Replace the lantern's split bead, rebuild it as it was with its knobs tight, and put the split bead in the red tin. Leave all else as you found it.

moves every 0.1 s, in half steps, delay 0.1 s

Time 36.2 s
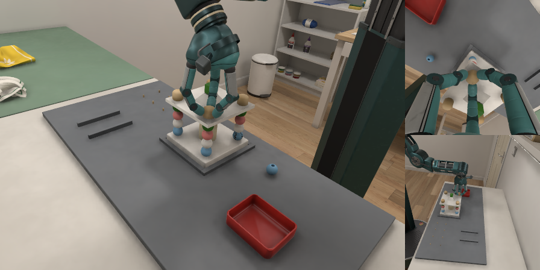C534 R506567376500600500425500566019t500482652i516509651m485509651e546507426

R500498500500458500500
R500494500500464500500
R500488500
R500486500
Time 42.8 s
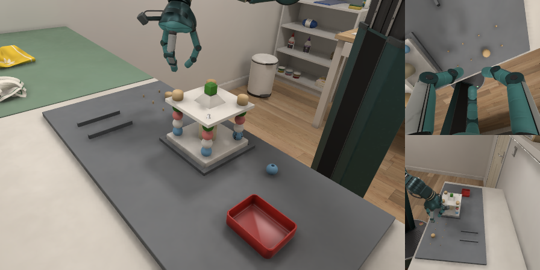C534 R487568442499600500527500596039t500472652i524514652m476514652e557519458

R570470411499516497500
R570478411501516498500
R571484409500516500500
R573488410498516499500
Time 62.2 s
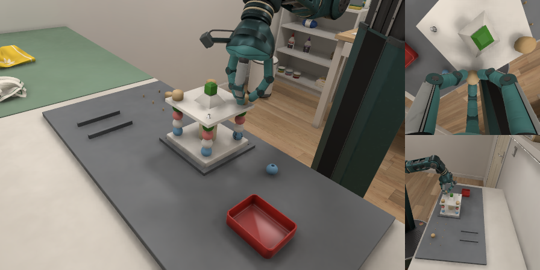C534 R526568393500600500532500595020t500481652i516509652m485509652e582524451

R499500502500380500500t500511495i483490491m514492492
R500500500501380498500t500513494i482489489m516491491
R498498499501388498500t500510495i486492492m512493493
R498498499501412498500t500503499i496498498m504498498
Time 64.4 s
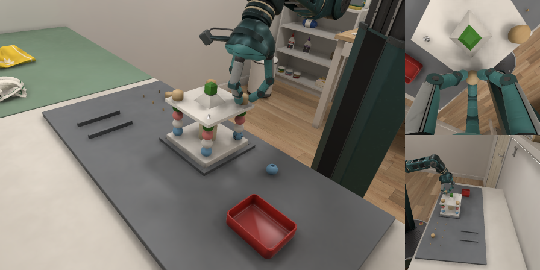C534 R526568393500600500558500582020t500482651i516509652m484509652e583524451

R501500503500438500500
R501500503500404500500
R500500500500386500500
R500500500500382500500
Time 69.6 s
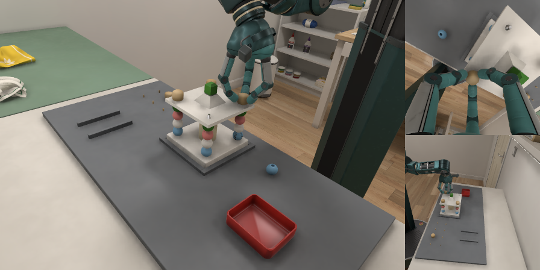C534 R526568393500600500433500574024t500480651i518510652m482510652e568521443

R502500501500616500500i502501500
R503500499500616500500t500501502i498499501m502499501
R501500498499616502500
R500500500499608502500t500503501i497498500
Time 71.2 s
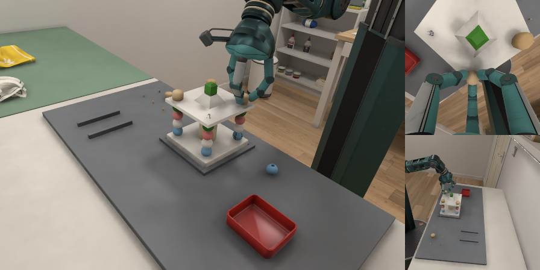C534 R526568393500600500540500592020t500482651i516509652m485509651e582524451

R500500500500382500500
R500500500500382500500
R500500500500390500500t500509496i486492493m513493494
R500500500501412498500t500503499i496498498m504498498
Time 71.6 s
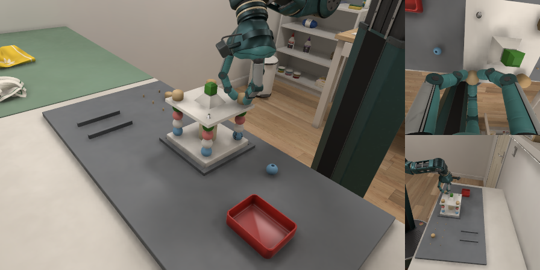C534 R526568393499600500460500592020t500482651i516509652m484509651e573522446

R500500500501446498500t500499500i501500500m499500500
R500500500500492500500t500499500i501501500m499501500
R500500500500534500500t500498500i501501500m499501500
R501500503502576501500t500498500i502501500m499501500
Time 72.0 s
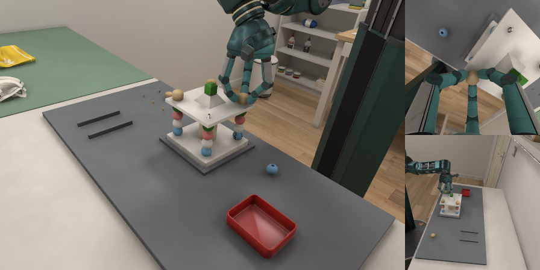C534 R526568393500600499427500569024t500480652i517510652m482510652e567520442

R499500502502604501500t500495500i505503500m496502500
R502500501500616500500t500495500m495503500
R500500500497616501500t500503501i497498501m503499501
R501500498499616502500t500503501i497498501m503498501
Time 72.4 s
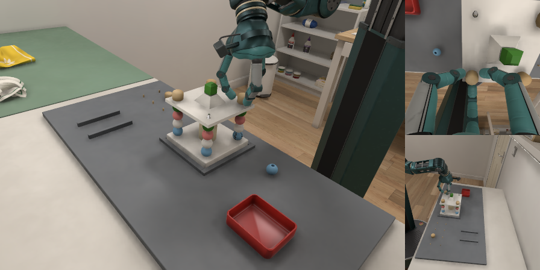C534 R526568393500600501484499599032t500475652i521512652m479512652e575523447

R501500498499608502500t500504500i496498500m504498500
R501498498499574502500
R501498498497536501500t500506498i493496497m507496497
R500500500500506500500t500511495i486492492m515491492
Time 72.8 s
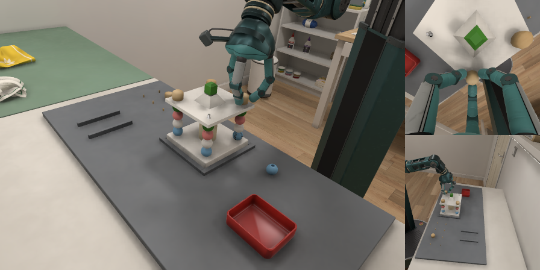C534 R526568393500600500553500585025t500479652i518510653m482511653e583524451

R500502500500480500500t500511495i485492492m515491492
R499500502502440501500
R501500503500404500500
R499500502501386498500t500511495i485491492m515491492
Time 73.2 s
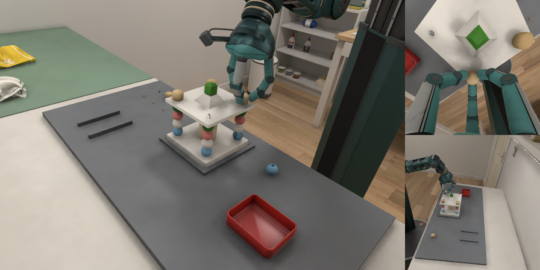C534 R526568393500600500541500591020t500481651i516509652m484509652e582524451

R499500502501382498500t500513494i483490490m517490490
R499500502500382500500t500514493i481489489m519489489
R500500500498388499500t500510496i487492493m513492493
R500500500501410498500t500503499i496498498m504498498
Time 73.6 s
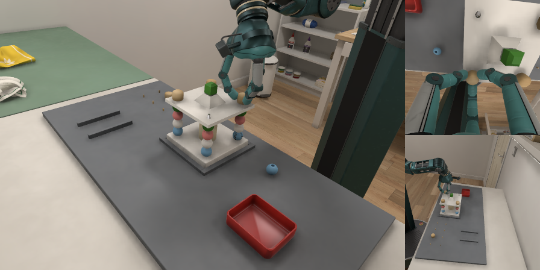C534 R526568393499600500461500592020t500482651i516509651m484509652e573522446

R500500500501444498500t500499500i501500500m499500500
R500500500501492498500t500499500i501501500m499501500
R500500500500530500500t500498500i501501500m499501500
R501500503500556500500t500498500i502501500m498501500
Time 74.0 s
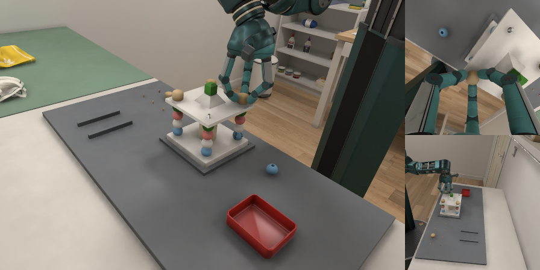C534 R526567393500600500427500569023t500480652i517510652m482510652e567520442

R499500502500568500500t500501500i498499499m503498499
R500500500500574500500t500506498i492495496m509495496
R501500498500570500500t500512496i485492493m515491493
R500500500500550500500t500515493i482490490m518490490
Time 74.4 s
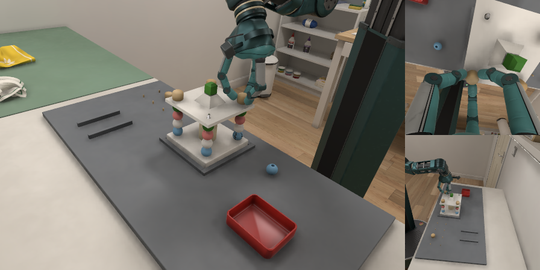C534 R526568393500600500464500593022t500480652i517510651m483510652e573522446

R500500500499526502500m518490490
R500500500499502502500
R500500500500482500500
R500500500500450500500
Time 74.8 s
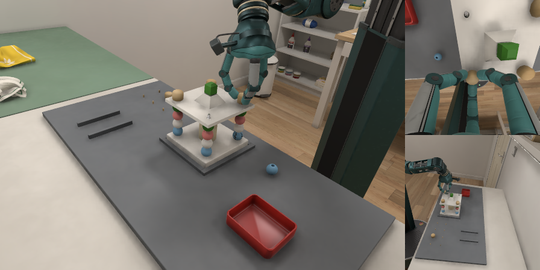C534 R526568393500600500486500599020t500481651i516509651m485509651e576523448

R500500500500422500500
R500500500500406500500
R499498497500412500500
R500492496500444500500t500515493i482489490m514492492
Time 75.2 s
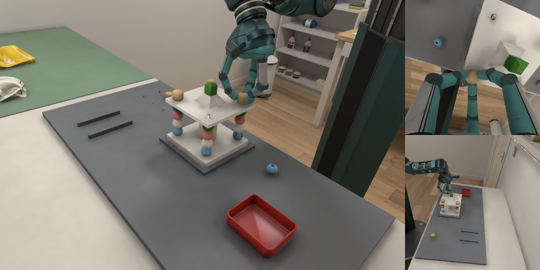C534 R526567393500600500443500582019t500481651i516509651m486508650e570522444

R499488497t500514493m516491491
hold
hold
hold
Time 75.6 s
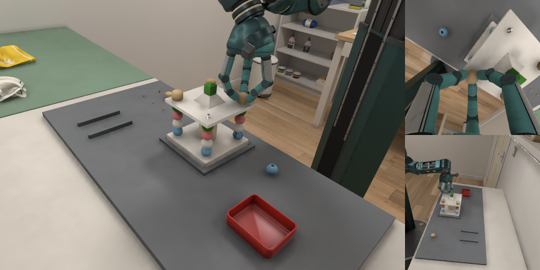C534 R525567393500600500425500566019t500481651i515509651m485509651e566520441

hold
R500492500501504498500
R497484501501510498500
R490476511501520498500i484490491m517490490
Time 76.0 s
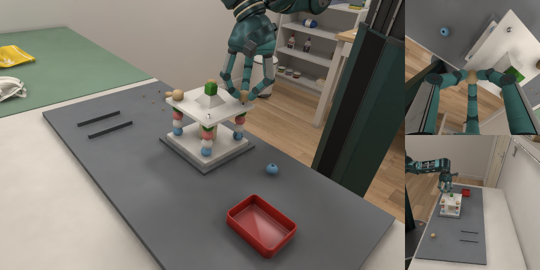C534 R526565393500600500425500566019t500481651i515509651m485509651e566520441

R482474525500528500500
R468476545500534500500
R454482560500536500500
R441490574500536500500
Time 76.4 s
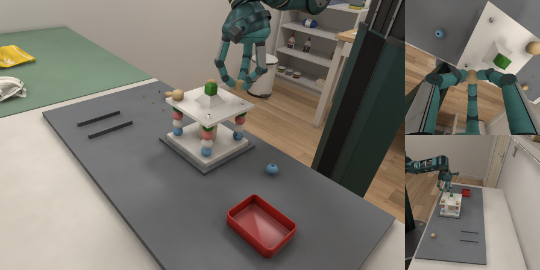C534 R522560398500600500438500579019t500481651i515509651m485509651e566520444

R435496582500534500500
R431500587502532501500
R433504588502528501500
R434510586502520501500
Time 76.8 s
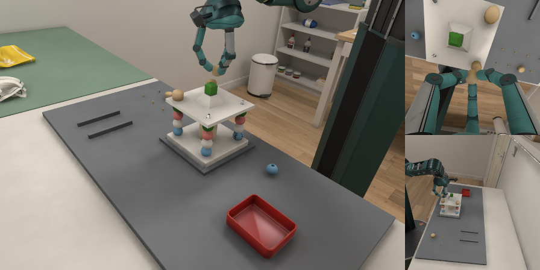C534 R509559414501600499460501592019t500481651i515509651m485509651e563520449

R434518584502512501500
R437534579502502501500i484490491m517489490
R442548572500496500500i484490491m517489490
R451566563500500500500i484490491m516489490
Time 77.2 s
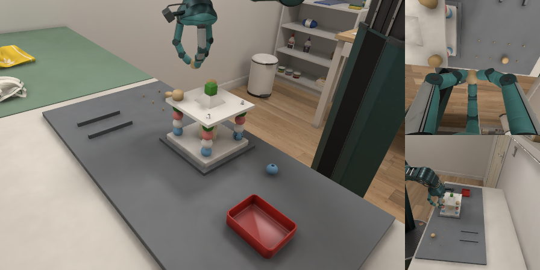C534 R496563432501600500469500595019t500481651i515509651m485509651e555518454

R461580550501506503500i485490491m516489490
R474584532501512503500i485489491m516489490
R486580520502514501500i485489491m516489490
R494560508502512501500i485489491m516489490
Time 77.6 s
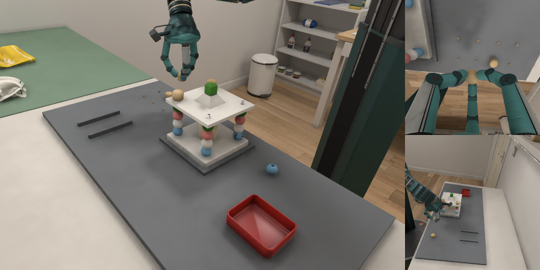C534 R488579443501600499472501596019t500481651i515509651m485509651e548514458

R498540504502508501500i485489491m516488490
R500518500499504502500i485489491m516488490
R500506500i485489491m516488490
Ri485489491m516488490
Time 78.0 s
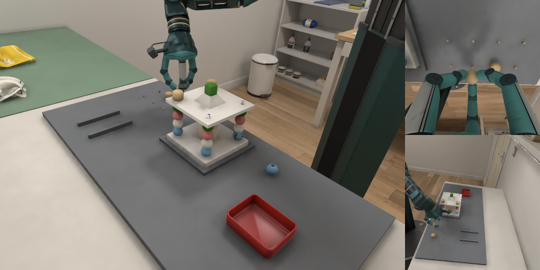C534 R487588444501600500478500598019t500481651i515509651m485509651e547513459

Ri485489491m516488490
Ri485489491m516488490
R500508500i485489491m516488490
R498518499502500501500i485489491m516488490
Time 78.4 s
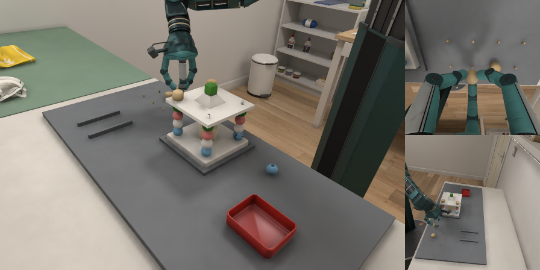C534 R487588444500600500478500598019t500481651i515509651m485509651e547514459

R498528499i485489491m516488490
R496534498i485489491m516488490
R498532499i485489491m516488490
R498526499t500511495i488492494m512491493
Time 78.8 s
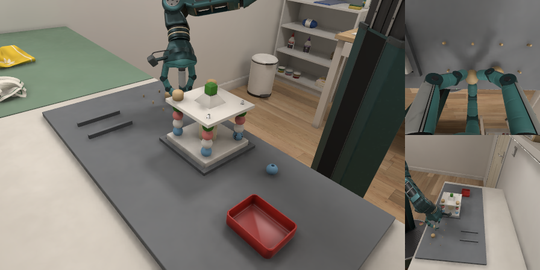C534 R487594444500600500478500598019t500481651i515509651m485509651e544512459

R500518500t500504498i496497498m504497498
R500510500t500499500i501500500m499500500
R502506501t500499500
Rt500498500i501501500m499501500
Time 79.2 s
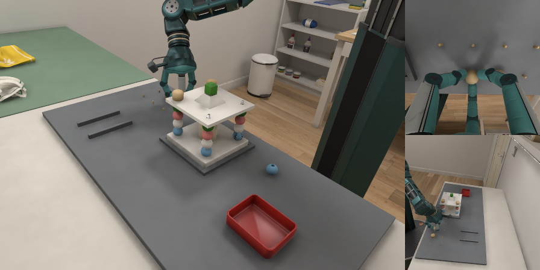C534 R487597444500600500478500598023t500479652i516509652m483510652e542511459

Rt500498500i502501500m498501500
Rt500494500i506503500m494503500
Ri506504500m494503500
R500498500i505503501
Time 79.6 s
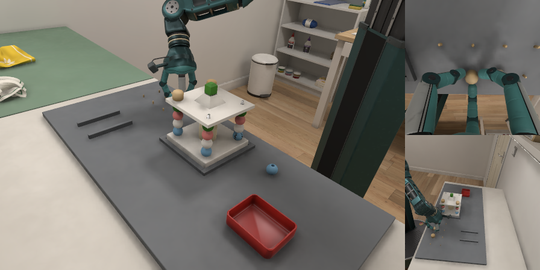C534 R487598444500600500478500598031t500475652i520511651m480512652e542511459

R500494500i503502501
R500490500m498501501
R500482500
R501472498500502500500
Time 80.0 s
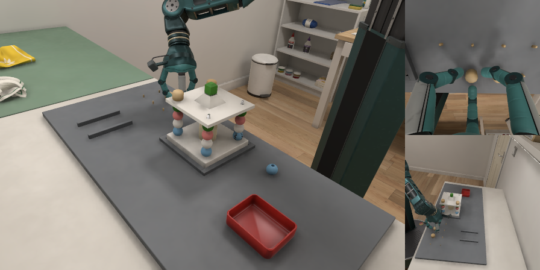C534 R487596444500600500478500598038t500473652i524514652m476514652e543511459

R503458495500514500500t500499501
R507448490500526500500
R516444481498534499500
R522446473498536499500
